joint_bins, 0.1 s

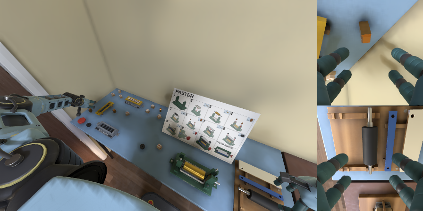R joints 76 86 -86 127 84 -83 41, 364 -330 153, 0 0 -100, 100 0 0, 58, tips 19 -37 131, 19 37 131, -19 37 131, -19 -37 131. L joints 87 90 -128 62 -93 17 103, 381 779 67, 44 46 -77, -51 84 21, 56, tips 19 37 131, 19 -36 131, -19 -36 131, -19 36 131. Torso joints 716. Base. Camera 124 40 638, 62 34 -71, 48 -88 0

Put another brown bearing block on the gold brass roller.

128 128 128 128 128 128 128 134 128 128 128 128 128 128 128 128 128 128 128 128 128 128 128 128 128 128 128 129 128 128 128 128 128 128 128 128 128 128 128 128 128 128 128 128
